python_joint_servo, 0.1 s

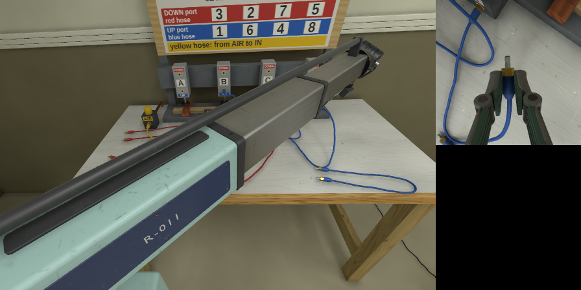R joints 46 90 241 241 25 -87 -82, 787 -617 153, 34 25 -91, 58 -81 0, 13. Torso joints 715. Base. Camera 27 -236 563, 78 4 -62, 2 -100 -5
arm.servo_j([0.796, 1.575, 0.241, 0.241, 0.430, -1.510, -1.426])
arm.gripper.move(0.013)
torso.move(0.715)
base.move(0.000, 0.000, 0.000)

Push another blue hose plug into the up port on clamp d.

arm.servo_j([0.769, 1.591, 0.239, 0.239, 0.390, -1.387, -1.114])
arm.gripper.move(0.000)
